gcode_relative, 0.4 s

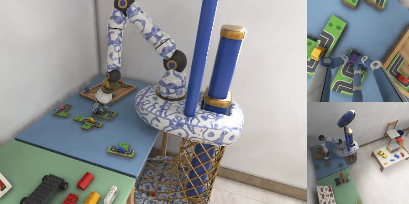R 447 81 773, 42 -2 -91, -4 -100 0, 7, tips 0 -24 145, 5 1 147, -5 1 147. Base. Camera -117 944 1436, 23 -83 -51, -95 -31 7

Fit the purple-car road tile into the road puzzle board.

G91 G1 X0.8 Y-2.0 Z40.5 A0.0 B0.0 C-0.5 S22.6
